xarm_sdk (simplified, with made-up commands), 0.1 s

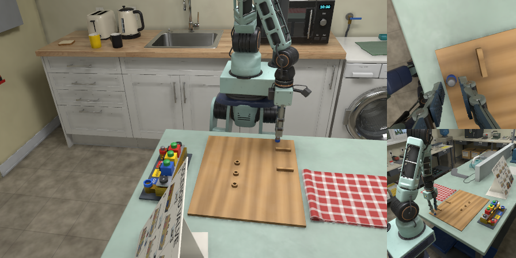R 299 164 67, 0 -1 -100, 100 7 0, 28. Base. Camera 1386 148 709, -82 -25 -51, -26 96 -5
arm.set_servo_cartesian([299.0, 164.5, 67.0, 179.8, 0.3, 94.3])
arm.set_gripper_position(173)
base.move(0.0, 0.0, 0.0)

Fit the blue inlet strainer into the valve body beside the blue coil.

arm.set_servo_cartesian([298.3, 163.7, 56.0, 179.8, 0.3, 94.3])
base.move(-0.1, -0.1, 0.0)
